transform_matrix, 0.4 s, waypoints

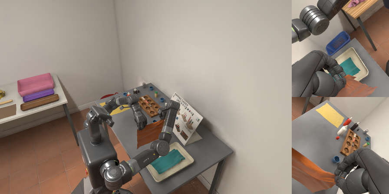R 552 100 284, 0 1 -100, 0 100 1, 0, tips 15 43 122, 21 57 125, 4 56 124, -13 53 122, -28 54 109. L 346 99 284, 1 -2 -100, 0 100 -2, 0, tips 17 -46 122, 21 -59 125, 4 -57 124, -13 -54 122, -27 -55 109. Base. Camera -76 -811 1281, 38 72 -58, 87 -49 -2
right matrix: -1.000 0.003 -0.001 0.552 0.003 1.000 0.015 0.100 0.001 0.015 -1.000 0.284; gripper: 0.000; thumb: 0.015 0.043 0.122; index: 0.021 0.057 0.125; middle: 0.004 0.056 0.124; ring: -0.013 0.053 0.122; little: -0.028 0.054 0.109
left matrix: -1.000 0.000 0.006 0.346 0.000 1.000 -0.021 0.099 -0.006 -0.021 -1.000 0.284; gripper: 0.000; thumb: 0.017 -0.046 0.122; index: 0.021 -0.059 0.125; middle: 0.004 -0.057 0.124; ring: -0.013 -0.054 0.122; little: -0.027 -0.055 0.109
base: 0.000 0.000 0.000

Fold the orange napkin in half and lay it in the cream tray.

right matrix: -1.000 0.003 -0.001 0.553 0.003 1.000 0.013 0.100 0.001 0.013 -1.000 0.284; thumb: 0.017 0.053 0.118; index: 0.020 0.050 0.122; middle: 0.004 0.054 0.123
left thumb: 0.016 -0.054 0.118; index: 0.021 -0.050 0.122; middle: 0.004 -0.055 0.123
